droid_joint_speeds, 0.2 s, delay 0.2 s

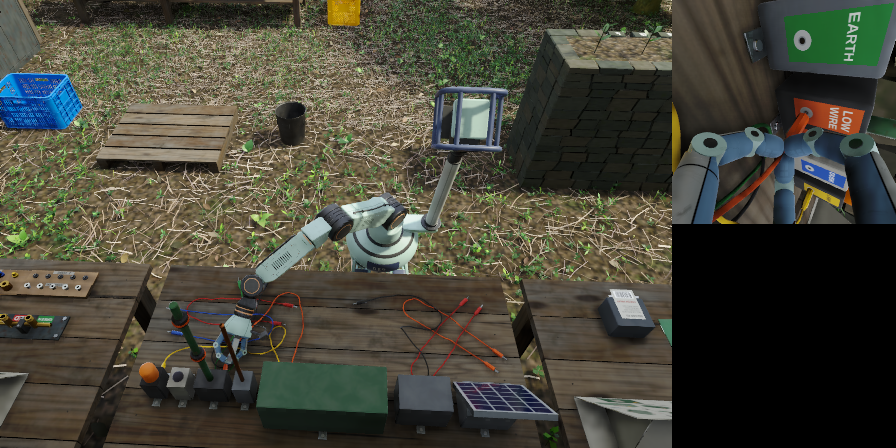R joints 48 43 55 70 32 -44, 655 -539 39, 81 -27 -52, 27 -61 75, 2, tips 0 -9 134, 7 4 134, -8 5 134. Torso joints 26. Base. Camera 1261 -175 1359, -67 -2 -74, -3 100 0

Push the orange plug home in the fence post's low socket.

[-0.03, 0.08, -0.17, -0.15, 0.00, 0.18, 1.00, 0.000, 0.044, -0.030, -0.041, -0.024, -0.048, 0.054, -0.032, -0.045, 0.000, 0.000, 0.000, 0.00]
